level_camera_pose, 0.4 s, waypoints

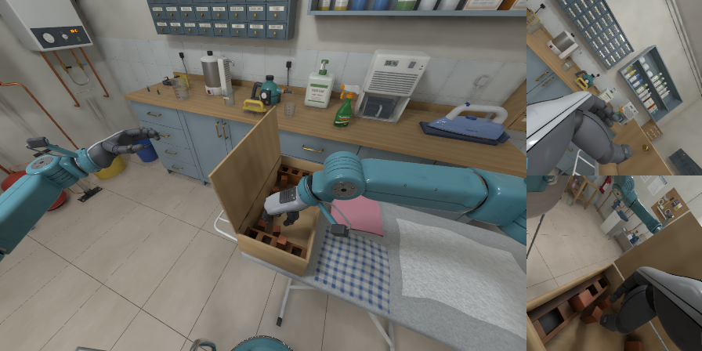R 41 413 260, 1 99 14, -99 -1 14, 14, tips 15 26 125, 16 68 126, 6 43 74. L -309 250 402, 98 -13 -13, -13 0 -99, 47, tips 15 -16 124, 21 -78 126, 4 -78 125. Base. Head 6 43. Camera 1397, 0 68 73, 100 0 0
R510603315501599514401499514014t500500500i500500500m500500500 L423562350598487487487500401047t500500500i500500500m500500500 B500500500 E500500

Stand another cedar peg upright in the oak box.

R510615316501598517400500509014i500499500 Li500499500
